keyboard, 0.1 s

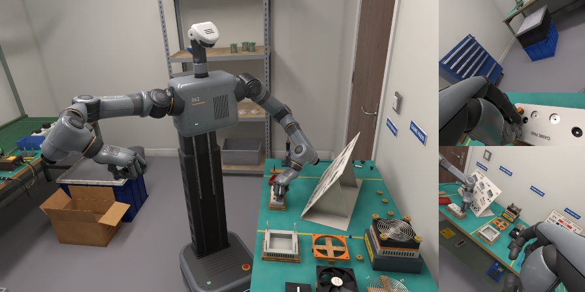R -302 478 811, 9 98 17, 100 -9 -2, 10, tips 17 28 108, 26 65 109, 6 44 75, -13 40 66. L 214 851 1196, -8 100 -6, 82 9 56, 0, tips 17 -38 123, 24 -55 125, 6 -55 125, -13 -42 57. Base. Camera 910, -3 44 90, 100 8 0

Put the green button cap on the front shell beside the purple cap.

R> x1 L> r2 x1
